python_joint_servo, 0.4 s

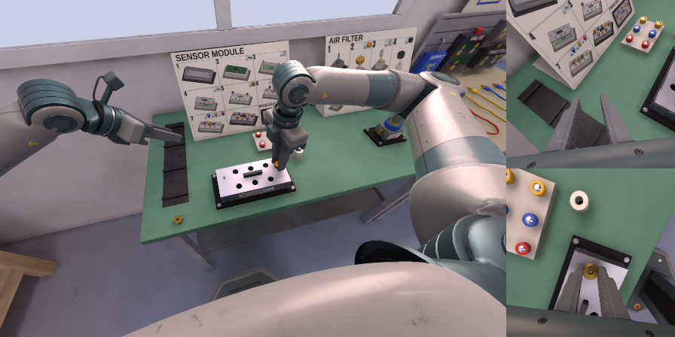R joints 80 46 -76 132 -91 99 165, 449 -198 917, 0 0 -100, -98 -19 0, 24. L joints 69 47 -61 127 -111 72 26, 590 101 988, 42 -51 -75, -77 -64 0, 34. Torso joints 655. Camera 127 -21 1372, 57 -17 -80, -28 -96 0
right.servo_j([1.400, 0.805, -1.334, 2.312, -1.585, 1.735, 2.874])
right.gripper.move(0.024)
left.servo_j([1.209, 0.818, -1.058, 2.219, -1.934, 1.254, 0.449])
left.gripper.move(0.034)
torso.move(0.655)

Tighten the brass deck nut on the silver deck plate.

right.servo_j([1.401, 0.804, -1.336, 2.317, -1.591, 1.737, 2.881])
right.gripper.move(0.039)
